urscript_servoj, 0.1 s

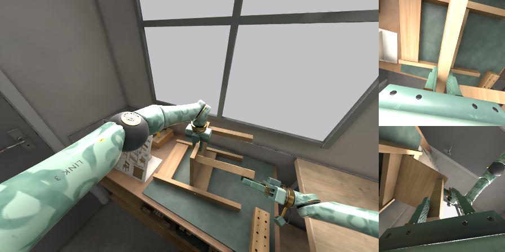R joints 54 64 -101 95 15 57 57, 411 -201 260, 39 92 2, -63 25 74, 61. L joints 93 -10 -117 36 -94 89 -2, 563 -10 275, 0 0 -100, -33 -94 0, 21. Torso joints 453. Base. Head 3 36. Camera 120 6 735, 80 5 -59, 6 -100 0
servoj([0.9465, 1.1244, -1.7551, 1.6533, 0.2602, 0.9919, 0.9918]) # right
rq_move(115) # right
servoj([1.6187, -0.1781, -2.0478, 0.6295, -1.6332, 1.5470, -0.0425]) # left
rq_move(207) # left
set_torso([0.453])
set_base([0.000, 0.000, 0.0000])
set_head([0.0591, 0.6347])

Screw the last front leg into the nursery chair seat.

servoj([0.8843, 1.1358, -1.6642, 1.6695, 0.2307, 0.9623, 0.5528]) # right
rq_move(116) # right
servoj([1.6252, -0.1649, -2.0455, 0.6582, -1.6342, 1.5391, -0.0618]) # left
rq_move(255) # left
set_base([0.000, 0.000, -0.0007])
